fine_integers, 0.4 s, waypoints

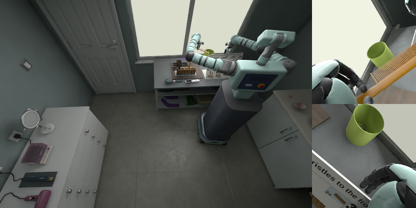R 554 41 1009, -49 -3 -87, 87 5 -49, 50, tips 13 8 105, 18 71 106, 4 71 105. L 513 391 1105, -6 -9 -99, -92 39 2, 4, tips 15 -27 91, 15 -49 92, 5 -38 53. Base. Camera -896 690 1996, 56 9 -82, 11 -99 -4
55416,4061,100936,-18873,-19932,5198,5046,1307,773,10469,1794,7072,10563,389,7084,10520,51284,39071,110475,16792,-25365,712,391,1472,-2715,9089,1534,-4903,9188,497,-3829,5306,0,0,0

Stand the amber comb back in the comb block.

55623,3707,105212,-18871,-19933,5197,5036,1316,783,10472,1791,7065,10566,395,7124,10552,51285,39068,110482,16792,-25363,715,0,1587,-3398,8783,1624,-4379,8950,498,-3832,5298,12,2,0
